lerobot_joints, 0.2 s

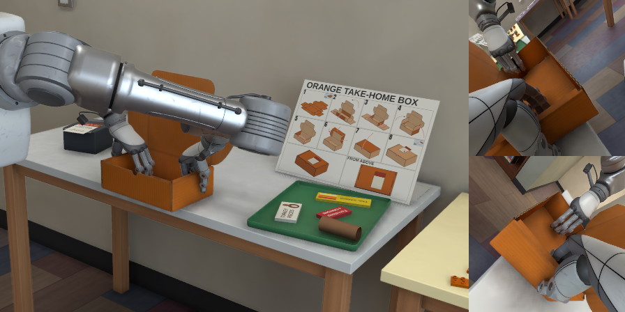R joints 55 54 -71 107 75 -41 -35, 633 -144 797, 28 -4 -96, 1 100 -4, 5, tips 17 41 135, 25 62 134, 6 61 126, -10 60 124. L joints 62 47 -76 101 85 -45 -31, 611 89 781, 7 6 -100, -1 100 6, 65, tips 12 -10 134, 25 -92 135, 6 -92 136, -12 -92 132. Torso joints 694. Base. Camera -625 -1091 1394, 79 53 -31, 57 -82 4
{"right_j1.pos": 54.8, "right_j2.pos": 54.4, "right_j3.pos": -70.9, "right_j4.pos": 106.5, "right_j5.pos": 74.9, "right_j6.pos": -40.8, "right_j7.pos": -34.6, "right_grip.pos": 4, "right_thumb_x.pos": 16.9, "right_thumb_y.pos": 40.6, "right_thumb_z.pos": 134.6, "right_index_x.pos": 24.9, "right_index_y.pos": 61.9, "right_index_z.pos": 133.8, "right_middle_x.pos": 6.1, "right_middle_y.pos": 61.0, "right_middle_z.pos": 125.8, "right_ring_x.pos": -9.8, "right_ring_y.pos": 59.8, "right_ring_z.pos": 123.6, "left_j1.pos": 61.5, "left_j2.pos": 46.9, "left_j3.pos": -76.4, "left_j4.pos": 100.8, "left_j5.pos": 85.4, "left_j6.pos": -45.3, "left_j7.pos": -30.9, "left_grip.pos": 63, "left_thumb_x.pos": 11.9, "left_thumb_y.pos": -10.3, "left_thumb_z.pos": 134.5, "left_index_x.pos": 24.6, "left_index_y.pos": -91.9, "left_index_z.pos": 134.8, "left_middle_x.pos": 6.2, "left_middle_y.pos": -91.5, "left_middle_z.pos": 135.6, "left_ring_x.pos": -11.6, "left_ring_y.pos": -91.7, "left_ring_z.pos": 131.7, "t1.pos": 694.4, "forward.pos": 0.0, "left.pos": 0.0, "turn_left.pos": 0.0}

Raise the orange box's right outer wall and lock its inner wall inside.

{"right_j1.pos": 47.8, "right_j2.pos": 55.9, "right_j3.pos": -69.4, "right_j4.pos": 110.8, "right_j5.pos": 57.7, "right_j6.pos": -34.0, "right_j7.pos": -30.5, "right_grip.pos": 11, "right_thumb_x.pos": 15.8, "right_thumb_y.pos": 35.3, "right_thumb_z.pos": 134.6, "right_index_x.pos": 24.9, "right_index_y.pos": 64.8, "right_index_z.pos": 135.7, "right_middle_x.pos": 6.1, "right_middle_y.pos": 62.1, "right_middle_z.pos": 135.1, "right_ring_x.pos": -10.9, "right_ring_y.pos": 64.6, "right_ring_z.pos": 131.6, "left_j1.pos": 61.6, "left_j2.pos": 46.2, "left_j3.pos": -77.6, "left_j4.pos": 100.2, "left_j5.pos": 83.4, "left_j6.pos": -45.8, "left_j7.pos": -29.7, "left_grip.pos": 64, "left_thumb_x.pos": 12.2, "left_thumb_y.pos": -11.2, "left_thumb_z.pos": 134.5, "left_index_x.pos": 25.2, "left_index_y.pos": -94.8, "left_index_z.pos": 135.4, "left_middle_x.pos": 6.1, "left_middle_y.pos": -91.7, "left_middle_z.pos": 135.6, "left_ring_x.pos": -11.6, "left_ring_y.pos": -91.9, "left_ring_z.pos": 131.7, "t1.pos": 693.5, "forward.pos": 0.0, "left.pos": 0.1, "turn_left.pos": 0.0}
